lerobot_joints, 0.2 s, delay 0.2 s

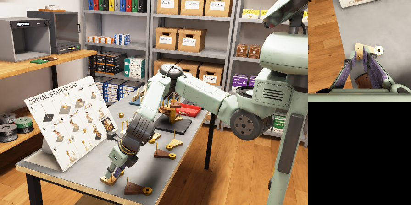R joints 16 104 -95 125 -108 92 118, 621 266 48, 50 -7 -87, -14 -99 0, 18. Torso joints 606. Base. Camera 130 910 604, 44 -83 -34, -88 -48 4
{"j1.pos": 16.2, "j2.pos": 104.3, "j3.pos": -94.9, "j4.pos": 125.2, "j5.pos": -107.8, "j6.pos": 91.8, "j7.pos": 118.1, "grip.pos": 15, "t1.pos": 606.3, "forward.pos": 0.0, "left.pos": 0.0, "turn_left.pos": 0.0}

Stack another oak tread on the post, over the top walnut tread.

{"j1.pos": 16.2, "j2.pos": 104.3, "j3.pos": -94.9, "j4.pos": 125.1, "j5.pos": -107.9, "j6.pos": 91.8, "j7.pos": 118.1, "grip.pos": 0, "t1.pos": 606.3, "forward.pos": 0.0, "left.pos": 0.0, "turn_left.pos": 0.0}
